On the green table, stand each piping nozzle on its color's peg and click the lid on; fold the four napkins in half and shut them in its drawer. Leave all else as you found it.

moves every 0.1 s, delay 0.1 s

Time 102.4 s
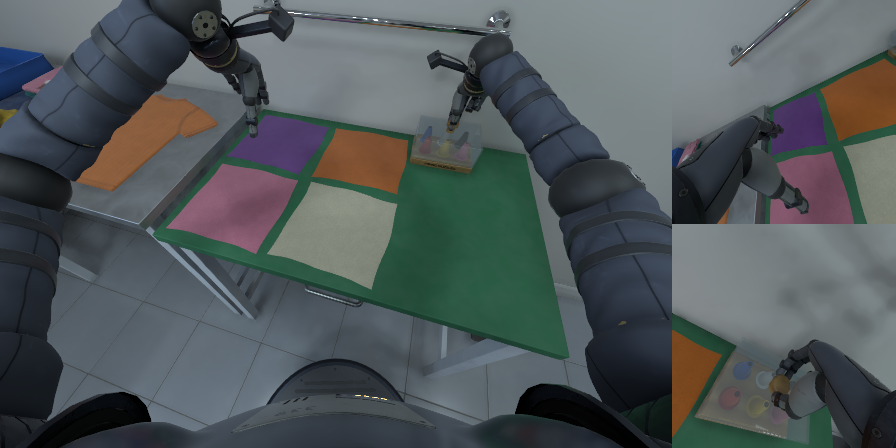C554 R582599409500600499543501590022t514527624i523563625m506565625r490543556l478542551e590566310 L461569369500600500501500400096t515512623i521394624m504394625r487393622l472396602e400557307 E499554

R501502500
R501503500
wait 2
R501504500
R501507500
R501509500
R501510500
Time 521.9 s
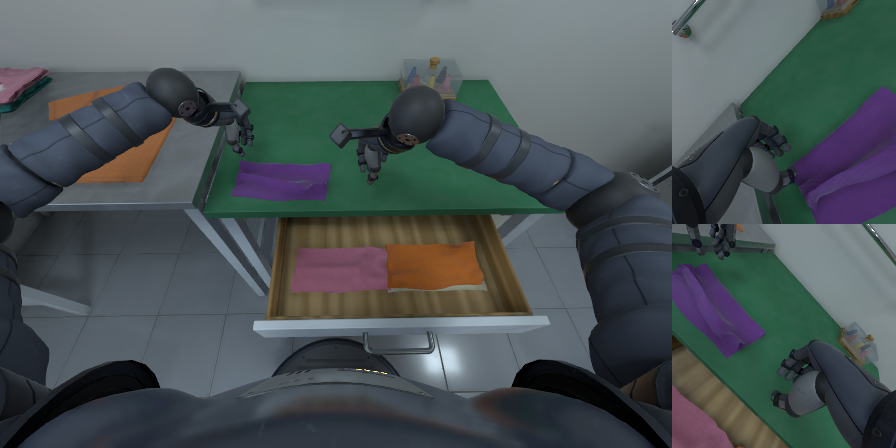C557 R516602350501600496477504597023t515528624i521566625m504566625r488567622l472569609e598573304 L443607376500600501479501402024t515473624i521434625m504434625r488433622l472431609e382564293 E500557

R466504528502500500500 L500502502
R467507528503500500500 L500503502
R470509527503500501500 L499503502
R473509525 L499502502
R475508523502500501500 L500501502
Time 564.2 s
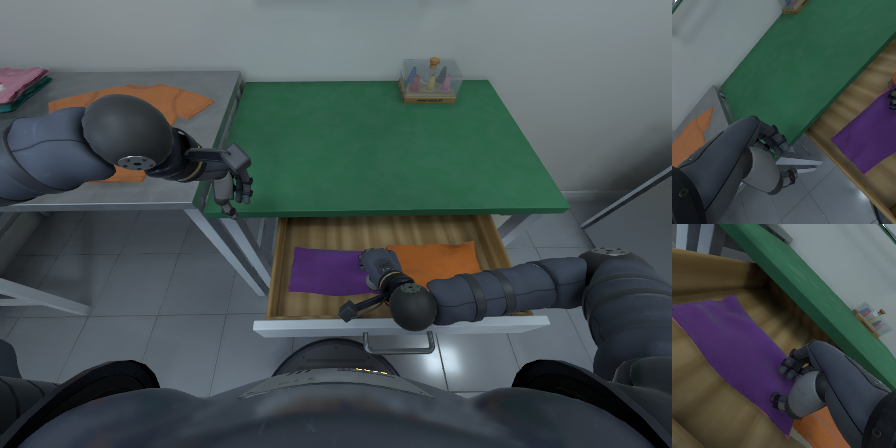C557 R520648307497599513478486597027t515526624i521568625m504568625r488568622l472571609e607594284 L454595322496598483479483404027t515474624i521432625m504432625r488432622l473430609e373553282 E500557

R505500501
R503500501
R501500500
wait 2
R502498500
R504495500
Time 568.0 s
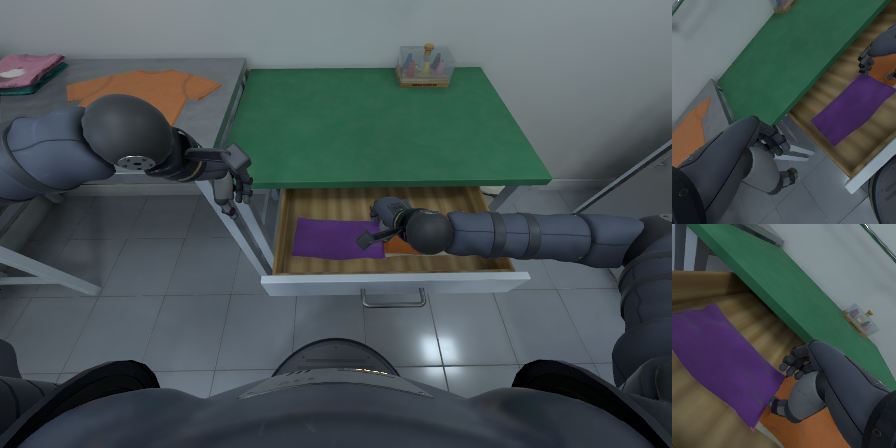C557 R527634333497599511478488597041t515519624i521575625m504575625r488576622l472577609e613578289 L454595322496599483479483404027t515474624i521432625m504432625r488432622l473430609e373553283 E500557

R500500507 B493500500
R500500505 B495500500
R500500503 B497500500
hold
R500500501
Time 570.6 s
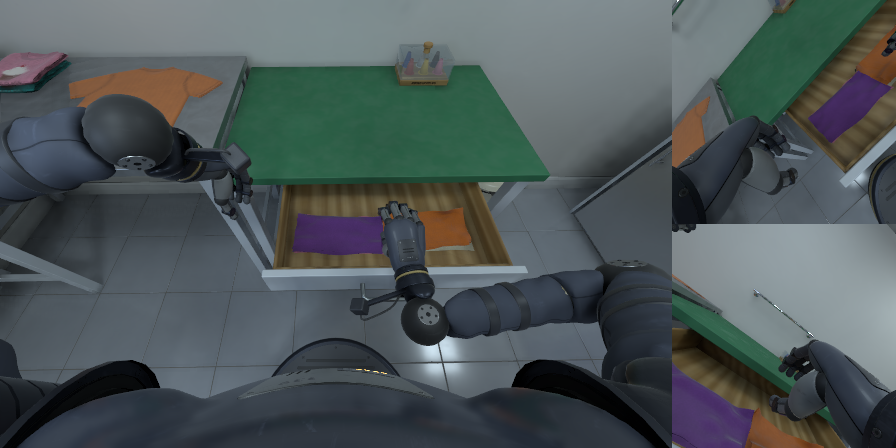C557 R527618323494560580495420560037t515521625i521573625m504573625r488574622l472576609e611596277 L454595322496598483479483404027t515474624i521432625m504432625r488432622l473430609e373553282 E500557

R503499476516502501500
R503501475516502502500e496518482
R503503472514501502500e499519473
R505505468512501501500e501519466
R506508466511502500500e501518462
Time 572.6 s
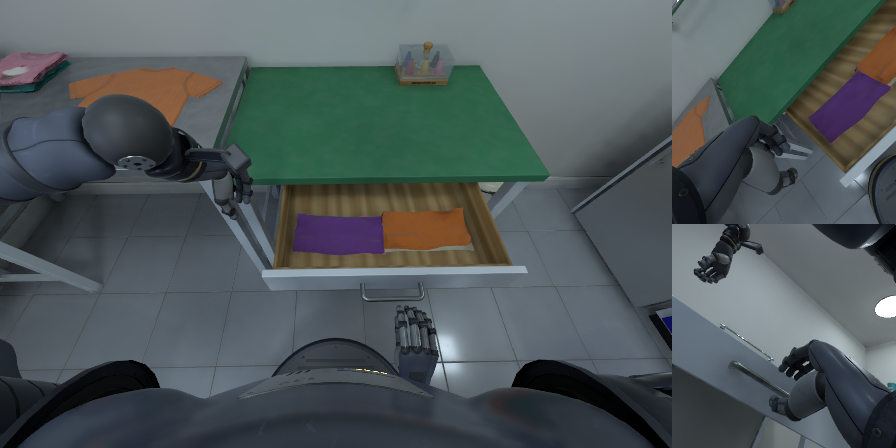C557 R535647281499519598500402519037t515521625i521573625m504573625r488574622l472576609e602617226 L454595322496599483479483404027t515474624i521432625m504432625r488432622l473430609e373553283 E500557

hold
hold
R500500502t500505500i500496500m500496500r500495500l500496500
R500500505l500495500
R500500509i500496500m500496500
R500500511t500507499i500497500m500499500
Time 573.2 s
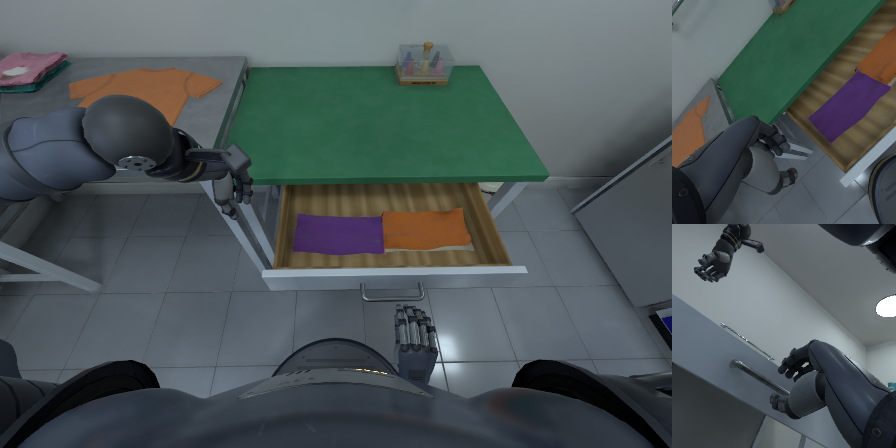C557 R535647283499519598500402519030t515525625i521569625m504570625r488569622l472572609e602617227 L454595322496598483479483404027t515474624i521432625m504432625r488432622l473430609e373553282 E500557

R500500512t500501500i500499500m500498500
R500501512t500499500
R500501512
R500500511
R500500508
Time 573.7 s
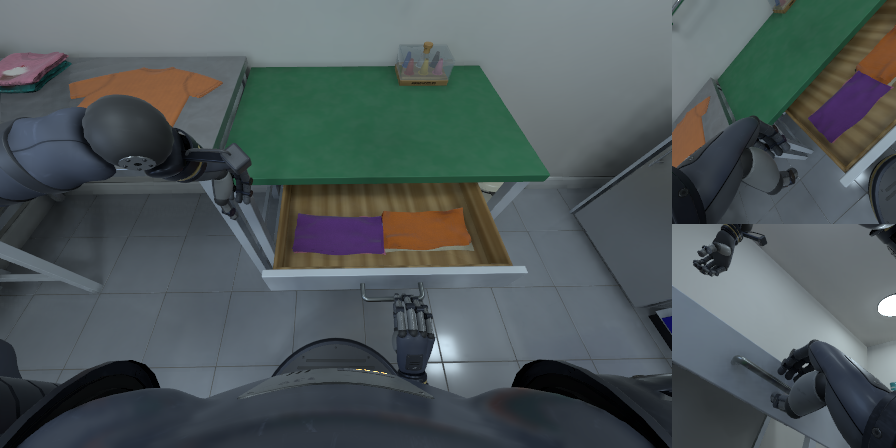C557 R535647290499519598500402519027t515526624i521568625m504568625r488569622l472571609e602618230 L454595322496598483479483404027t515474624i521432625m504432625r488432622l473430609e373553282 E500557

R500500505
hold
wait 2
Rt500505500i500496500m500496500r500495500l500495500
hold
Rt500505500i500496500m500496500r500494500l500495500
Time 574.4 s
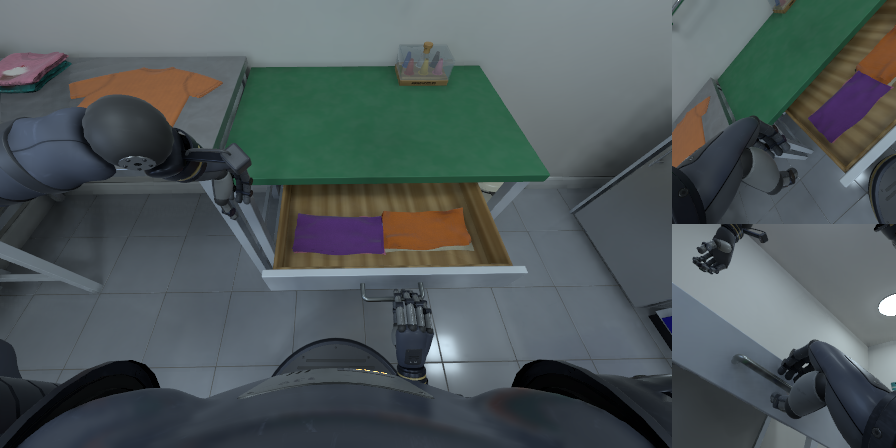C557 R535647291499519598500402519023t515528624i521566625m504566625r488566622l472568609e602618231 L454595322496598483479483404027t515474624i521432625m504432625r488432622l473430609e373553282 E500557

Rt500504500i500495500m500496500r500494500l501495500
Rt500504500m500496500r500494500l501495500
Rt500504500i500495500m500496500r500494500l500495500
Rt500505500i500495500m500496500r500494500l500495500
Rt500501500i500495500m500496500r500499499l500495500
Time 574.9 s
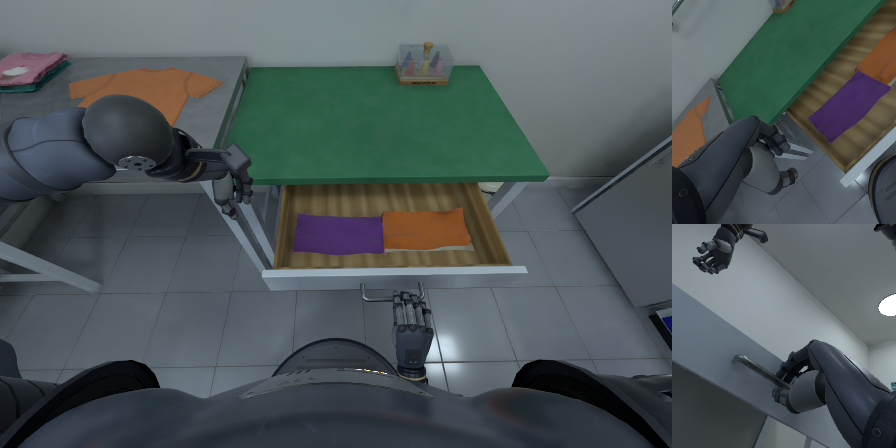C557 R535647291499519598500402519011t515534625i521559625m504559625r487558622l472560609e602618231 L454595322496598483479483404027t515474624i521432625m504432625r488432622l473430609e373553282 E500557

Ri500495500m500495500r500500499l500495500
Rt500504499i500499500m499500500r500498499l500496500
Rt501512497i500496498m500499499r500498499
Rt502520493i499492496m500497497r500497499
Rt502523491i499488495m501494497r501496499
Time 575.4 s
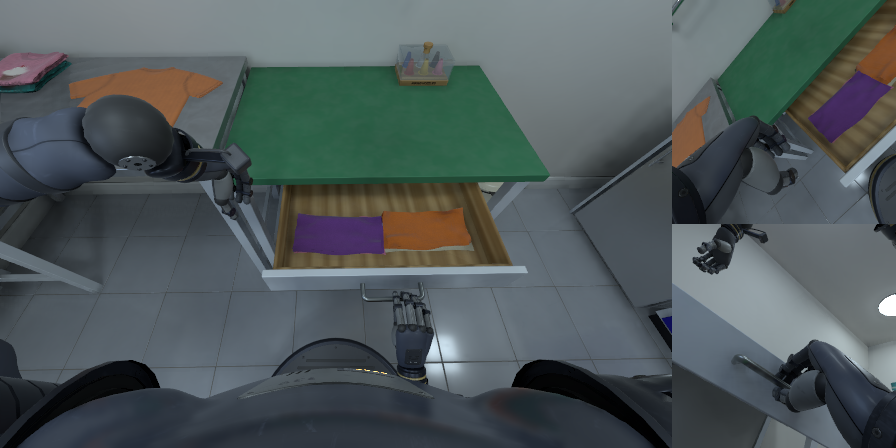C557 R535647291499519598500402519007t515536625i521557625m504558625r487558622l472554609e602618231 L454595322496598483479483404027t515474624i521432625m504432625r488432622l473430609e373553282 E500557

R500500500
hold
Rr500495498
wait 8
R500500500t504531485i499484493m500492496r501495498
R500500502t505537481i499480491m500490496r501494498
R500499505t505537480
R500499507m501491496
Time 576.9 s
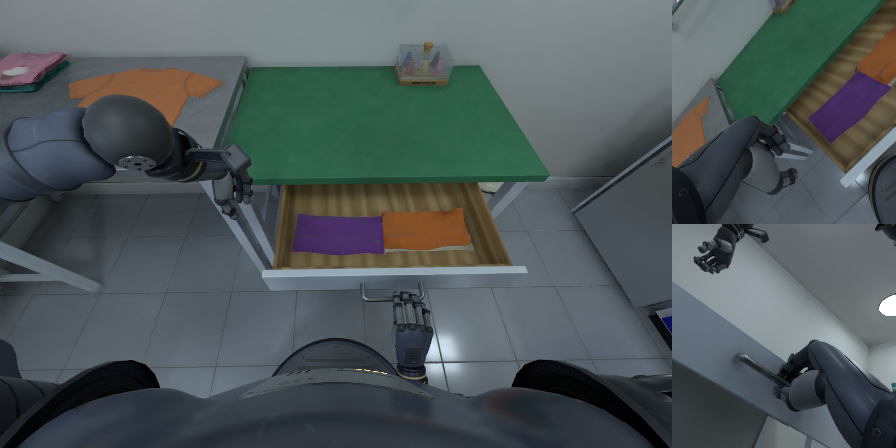C557 R535647292499519598499402519003t515538624i520555625m504557625r487558622l472554609e602618231 L454595322496598483479483404027t515474624i521432625m504432625r488432622l473430609e373553282 E500557

R499498508r501495498l501498499
R499498510t504533482r501496498
R500497512m500497499
R500497513r500499500
R500497516i500485493l500499500
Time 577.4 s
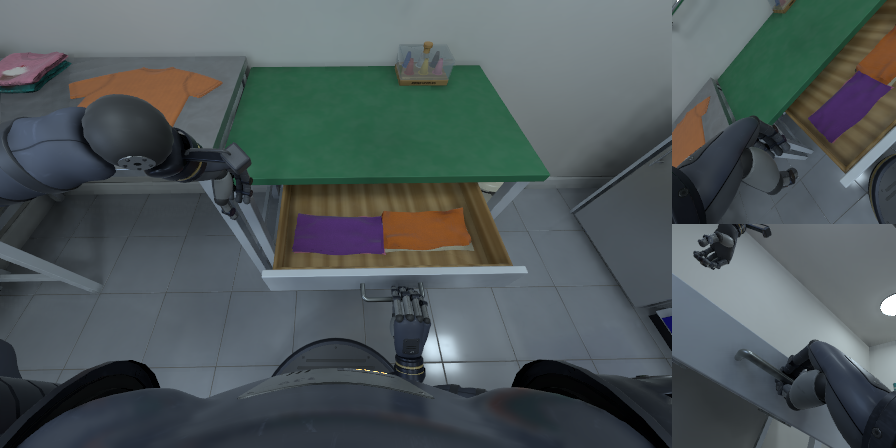C557 R535648297499519598499402519000t514543622i520551623m505549622r488551619l473554609e601619234 L454595322496598483479483404027t515474624i521432625m504432625r488432622l473430609e373553282 E500557

R500498517
R500498519t506531483
R500497521i503484492r500499500
R500497522
R500497523
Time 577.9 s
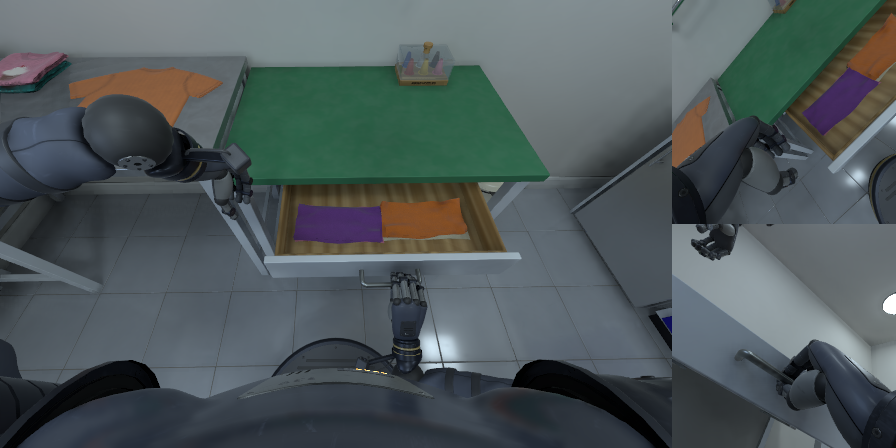C557 R535648307499519598500402519000t514543622i518551624m504549622r488550620l473554609e600619238 L454595322496598483479483404027t515474624i521432625m504432625r488432622l473430609e373553282 E500557

R500497524r500499500
R500497525
R500497525
R500497524r500499500
R500497524
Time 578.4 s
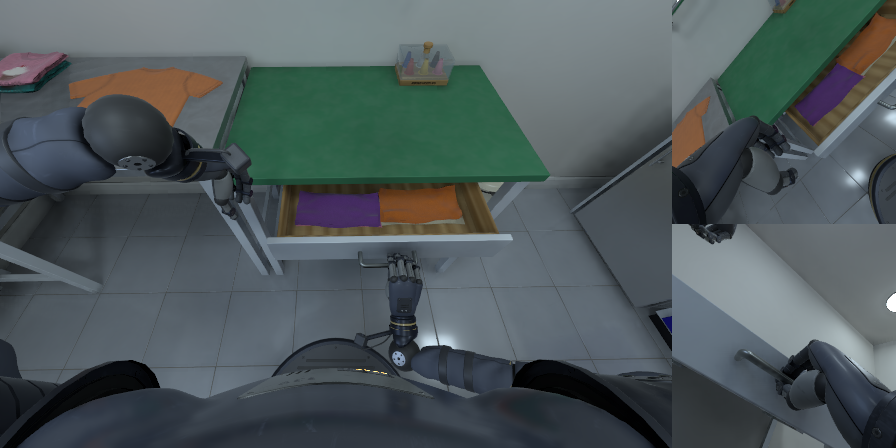C557 R535648319499518598500402518000t514543622i519551624m504549622r488549620l473554609e598620243 L454595322496598483479483404027t515474624i521432625m504432625r488432622l473430609e373553282 E500557

R500497525
R500497525r500499500
R500497524
R500497524
R500497524r500499500
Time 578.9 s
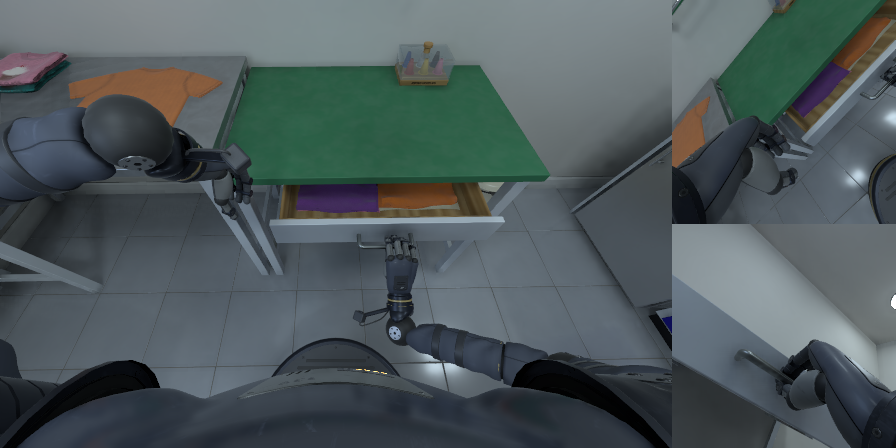C557 R535648332499518598500402518000t514543622i519551624m504549622r488548620l473554609e596621249 L454595322496598483479483404027t515474624i521432625m504432625r488432622l473430609e373553282 E500557

R500497524
R500497524
R500497524r500499500
R500497523
R500497522
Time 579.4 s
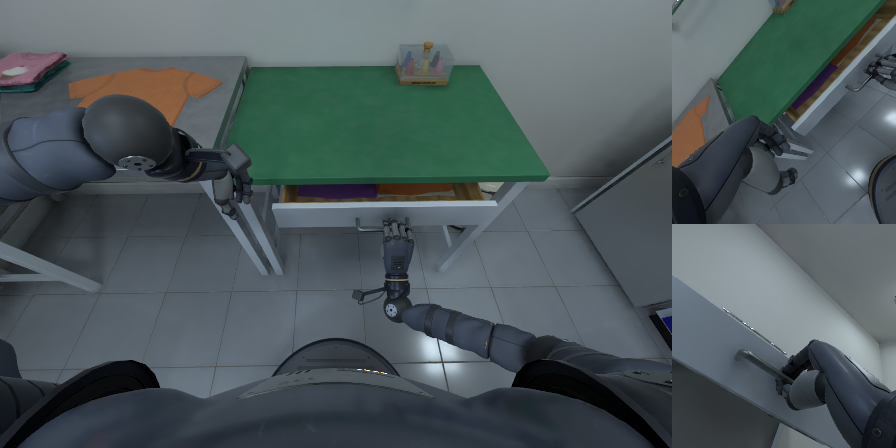C557 R535648346499518598500402518000t514543622i519551624m504549622r488546620l473554609e592621257 L454595322496598483479483404027t515474624i521432625m504432625r488432622l473430609e373553282 E500557

R500497520r500501500
R500497518r500502501
R500497516
R500497514r500499500
R500497513r500499499
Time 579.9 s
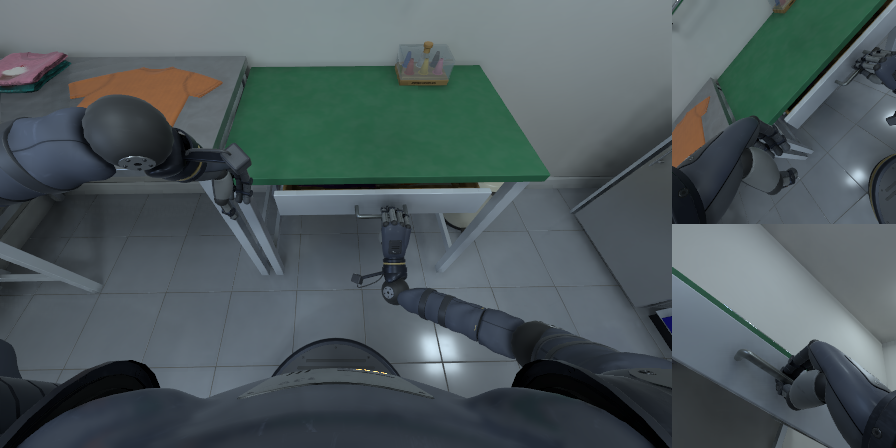C557 R535648356499518598500402518000t514543622i519551624m504549622r488548621l473554609e588621263 L454595322496598483479483404027t515474624i521432625m504432625r488432622l473430609e373553282 E500557

R500497512
R500497510r500501500
R500497508r500499500
R500497507
R500497505
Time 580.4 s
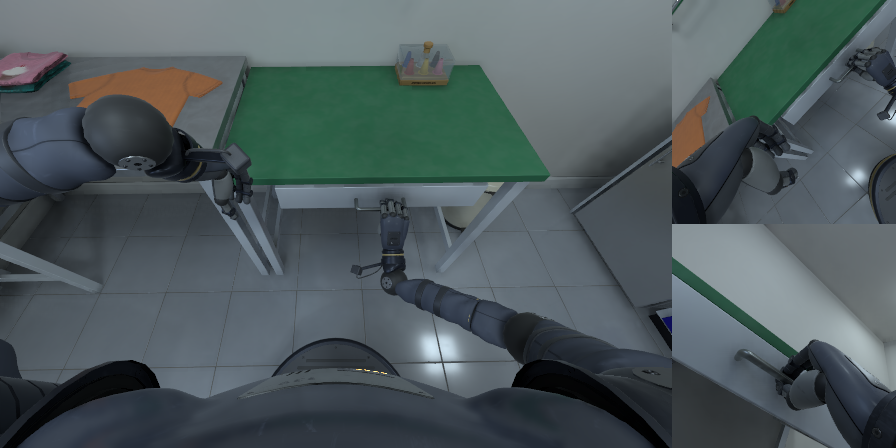C557 R535648361499518598500402518000t514543622i519551624m504549622r488546620l473554609e586621266 L454595322496598483479483404027t515474624i521432625m504432625r488432622l473430609e373553282 E500557

Rr500502501
hold
hold
R500497501r500500499
R500498503r500499499
R500498504r500498499
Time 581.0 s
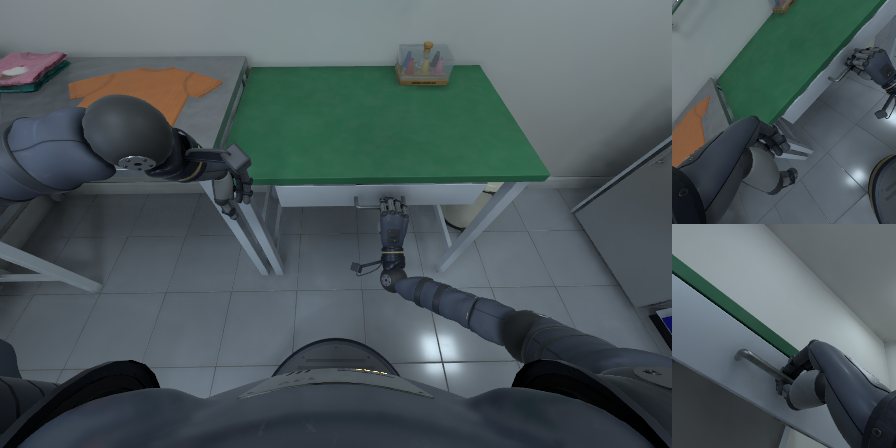C557 R535648363499518598500402518000t514543622i519551624m504549622r488547620l473554609e586621266 L454595322496598483479483404027t515474624i521432625m504432625r488432622l473430609e373553282 E500557

R500498505r500499500
R500498505
R500498505
R500498506l500498499
R500498506r500501500
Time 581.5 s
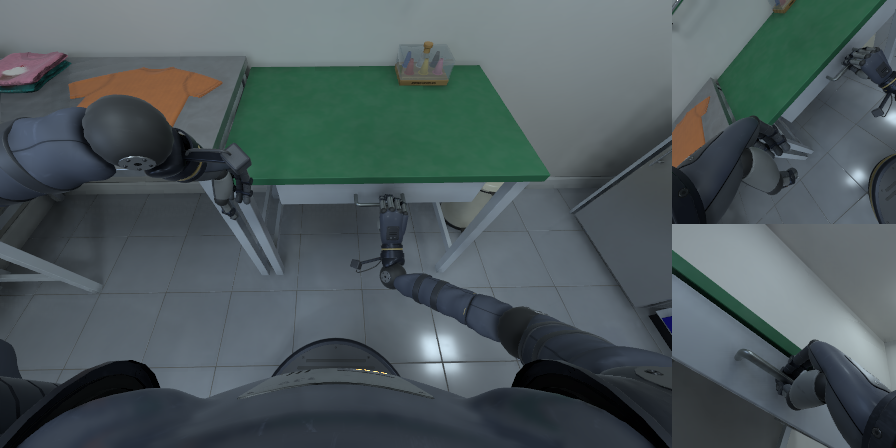C557 R534648365499518598500402518000t514543622i519551624m504549622r488546620l473554609e585621268 L454595322496598483479483404027t515474624i521432625m504432625r488432622l473430609e373553282 E500557

R500498505
R500498505l500499500
R500498505r500499500
R500499505
R500499505
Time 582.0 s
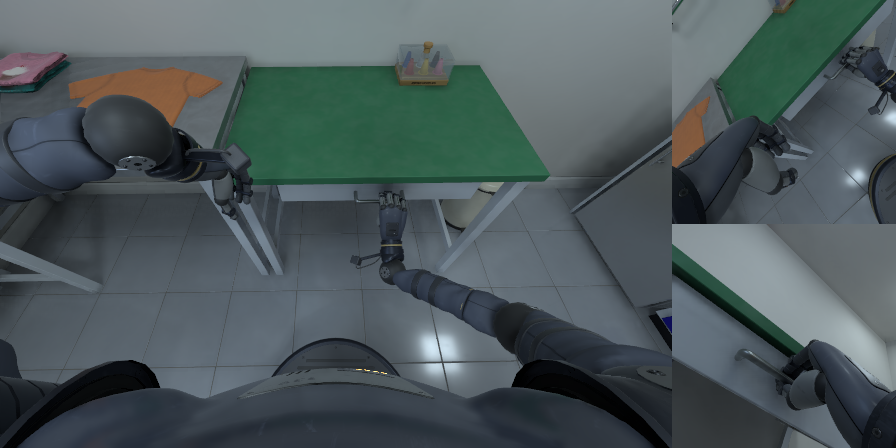C557 R534648368499518598499402518000t514543622i519551624m504549622r488547620l472554609e583620270 L454595322496598483479483404027t515474624i521432625m504432625r488432622l473430609e373553282 E500557

R500499505l500498499
R501499504r500501500
R501499503
R500499503i500484492
R500499503r500499500
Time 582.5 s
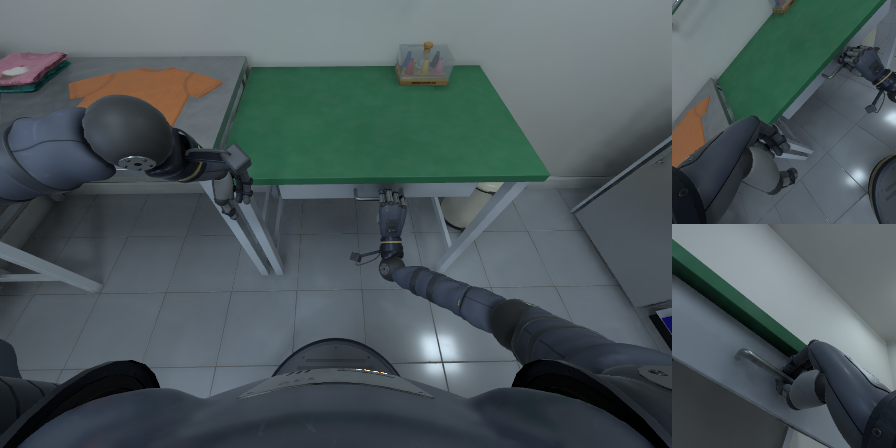C557 R535648371499518598500402518000t514544622i519551624m504549622r488547620l472554609e582620271 L454595322496598483479483404027t515474624i521432625m504432625r488432622l473430609e373553282 E500557

R500499502
R500498502t505530483
R500498503
R500498503r500501500
R500498503
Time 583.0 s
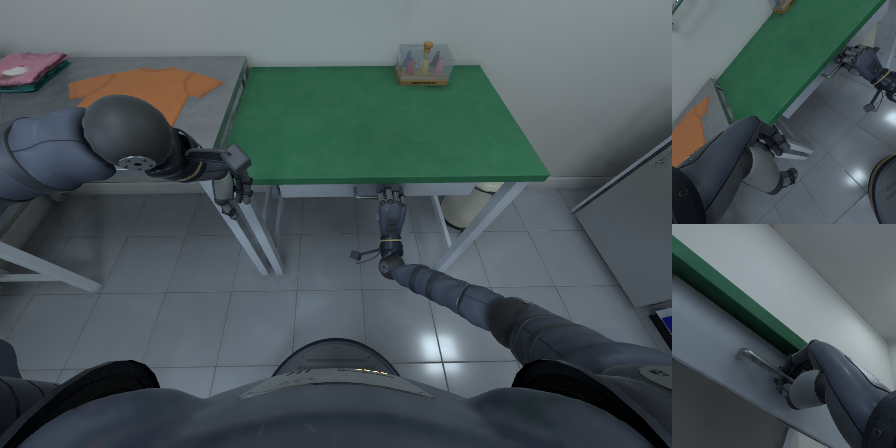C557 R535648372499518598499402518000t515544622i523550624m504549622r488546620l472554609e581620272 L454595322496598483479483404027t515474624i521432625m504432625r488432622l473430609e373553282 E500557

R500498502
R500498502r500499500
R500498503r500499500
R500498503
R500498503i497485493r500501500
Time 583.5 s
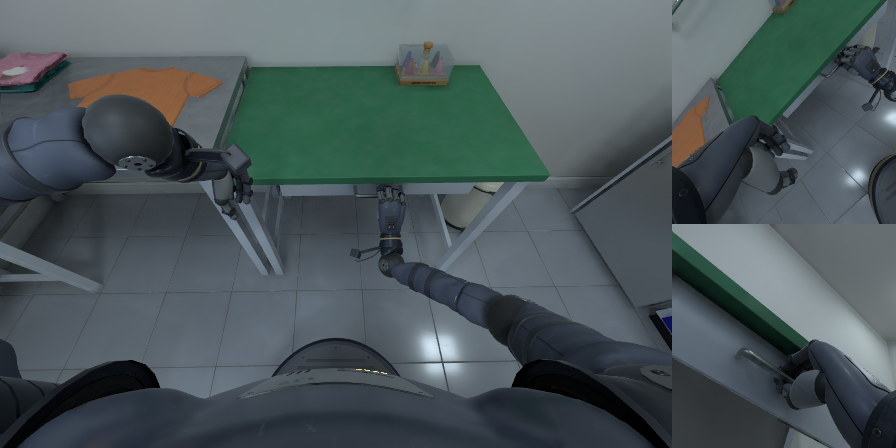C557 R534648374499518598499402518000t515544622i523550624m504549622r488546620l472554609e580620273 L454595322496598483479483404027t515474624i521432625m504432625r488432622l473430609e373553282 E500557

R500498502
R500498502
R501498503i500483491m500496498r500499500
R501498503
R500498503
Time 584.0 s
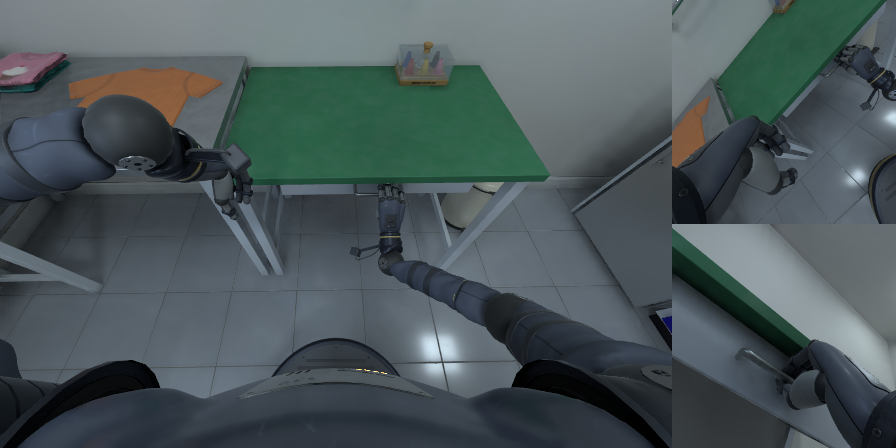C557 R534648375499518598499402518000t514544622i519552624m504550622r488547620l472554609e580620274 L454595322496598483479483404027t515474624i521432625m504432625r488432622l473430609e373553282 E500557

hold
R500498500r500501500
Rt506530483i499484492
hold
Rt505527486i499487493m500498499r500502501l500501501
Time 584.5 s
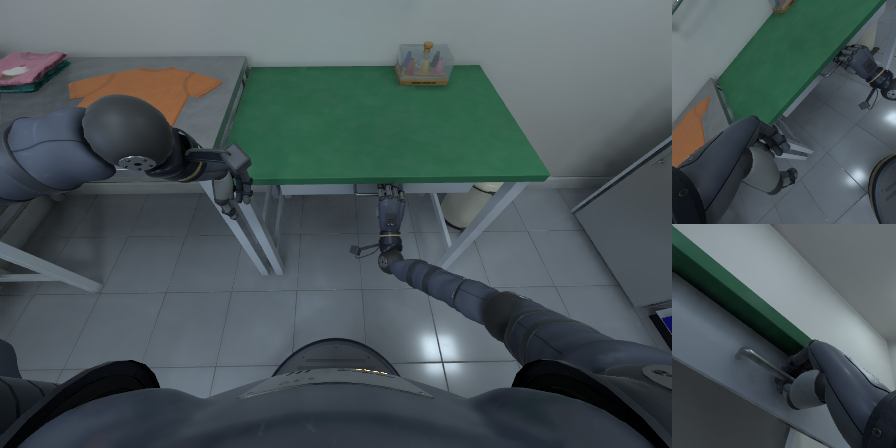C557 R535648376499518598500402518000t514545622i521551624m504549622r488546620l473552608e579620274 L454595322496598483479483404027t515474624i521432625m504432625r488432622l473430609e373553282 E500557

R500499499t503510495i498497497m500505501r499509502l499507501
Rt501490502i499510501m500513503r499517502l499511501
R500499498t500483503i499515502m500514503r500513501l500513500
Rt500481503m500511502r500509500l501508500
R500502498i500508501m500506501r500506500l501505500
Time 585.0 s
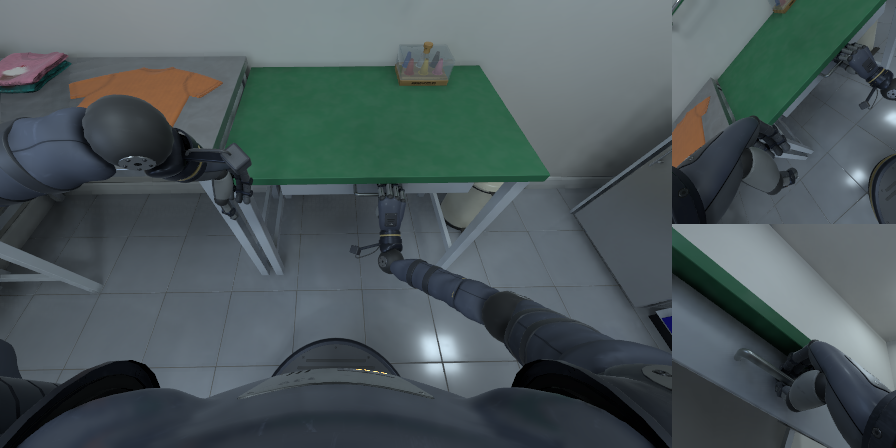C557 R535647376499518598500402518007t515538623i522558624m504560625r487561622l472563609e579620275 L454595322496598483479483404027t515474624i521432625m504432625r488432622l473430609e373553282 E500557

R500500498t500496500i499505500m500504500r500504500
Rt500501500i499505501
R500499497i499502500m500504500
hold
R501498497t500497500i500502500m500508501r500503500l500504500
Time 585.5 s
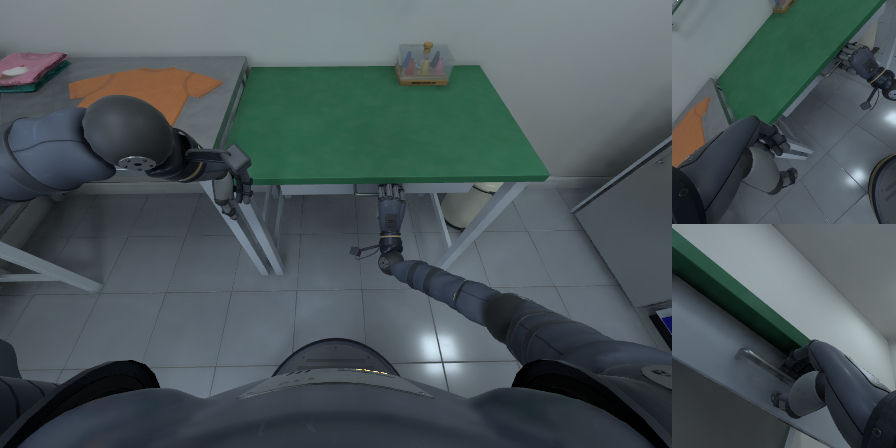C557 R535648375499519598500402519023t515527624i521567625m504564625r488566622l473568609e580620274 L454596322496598483479483404027t515474624i521432625m504432625r488432622l473430609e373553282 E500557

R501498496m500509501
R500497495m500509501
R500496494m500509501
R500495493m500509501
R499495492m500510501
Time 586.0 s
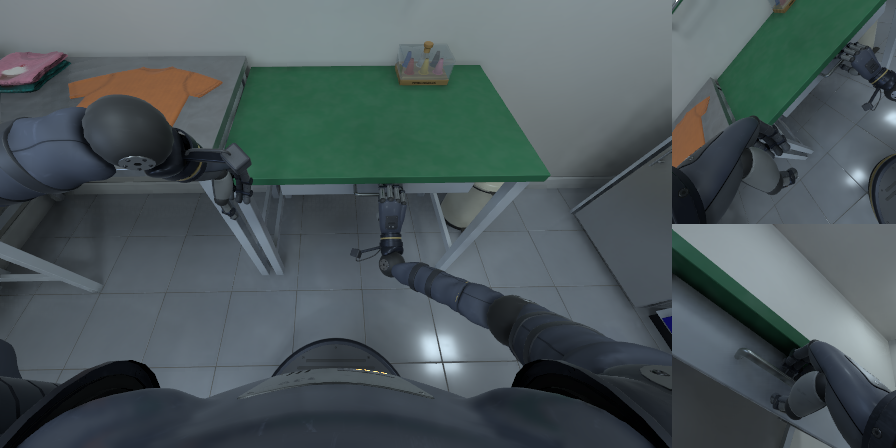C557 R535648373499520598500402520028t515525624i521569625m504566625r488569622l473572609e582620272 L454596322496598483479483404027t515474624i521432625m504432625r488432622l473430609e373553282 E500557

R499495491
R499495489m500510501
R500497489
R501499488
R501501485t500499500i500501500m499504500r500501500l500501500
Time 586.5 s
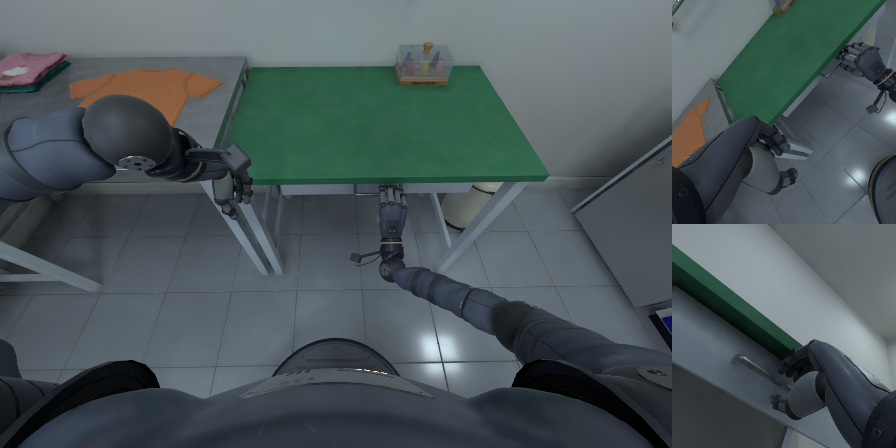C557 R535647369499519598500402519032t515524624i521569625m504574626r488569622l473572609e584620270 L454595322496599483479483404027t515474624i521432625m504432625r488432622l473430609e373553283 E500557

R500501482m500497500
R501500479t500494500i500506500m500499499r500506500l500506500
R503500475r500506500
R507499472t501491500i500509500m500505500r500509500l499508500
R511497470t501493500m500505500r500507500l499506500
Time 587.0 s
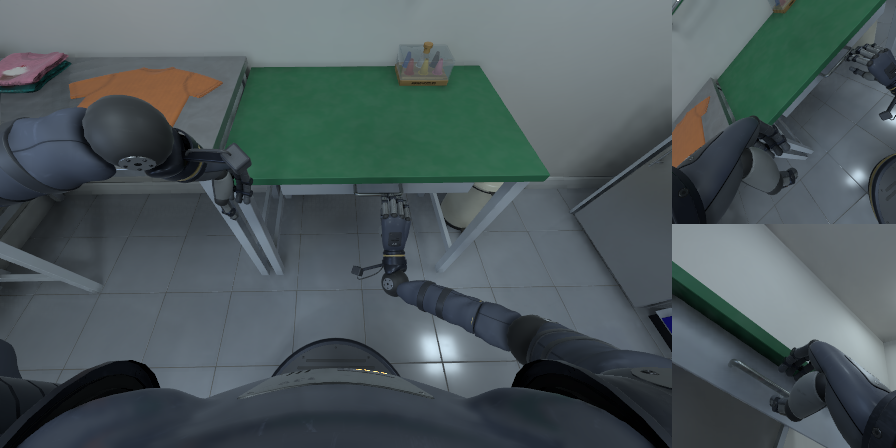C557 R536647357499519598500402519041t514519624i521575625m504575625r488575622l473577609e591621261 L454595322496598483479483404027t515474624i521432625m504432625r488432622l473430609e373553282 E500557

R514496470m500504500
R517496471t500498500
R518496473i500501500
R516496476
R513497480
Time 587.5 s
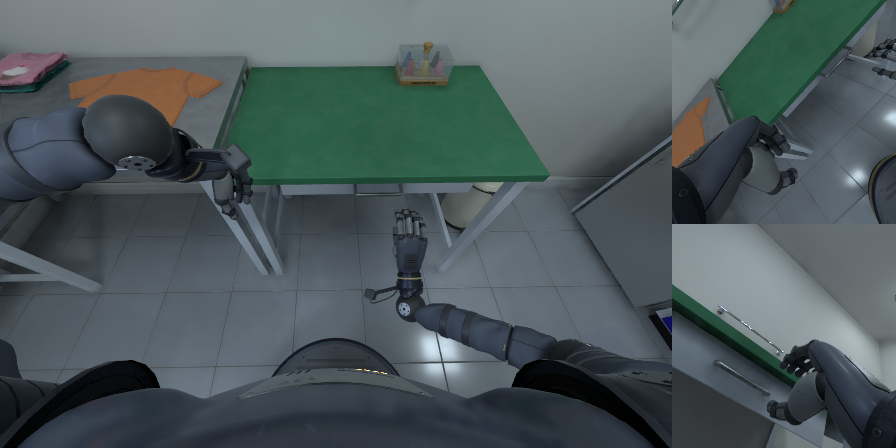C557 R543645342499519598500402519052t515513624i521580625m504580625r488581622l472582610e600618253 L454595322496598483479483404027t515474624i521432625m504432625r488432622l473430609e373553282 E500557

R510498485
R506498490
R503499495
R501500498
hold
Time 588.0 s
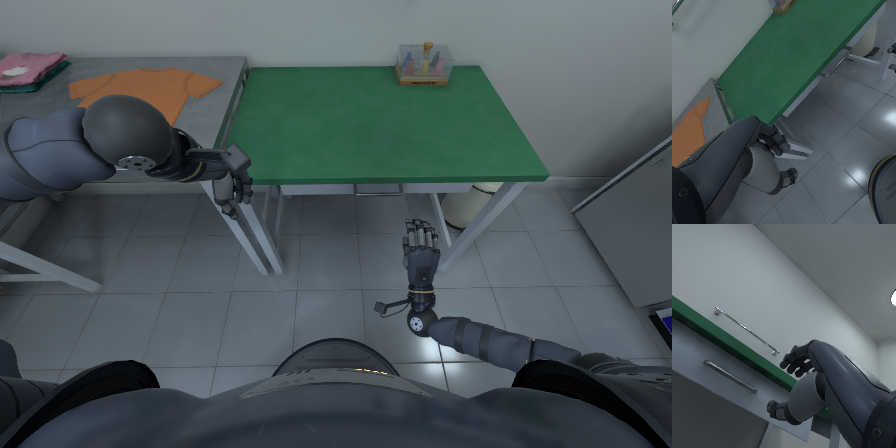C557 R548644335499519598500402519052t515513624i521580625m504580625r488581622l472582610e605615248 L454595322496598483479483404027t515474624i521432625m504432625r488432622l473430609e373553282 E500557

hold
hold
hold
hold
hold
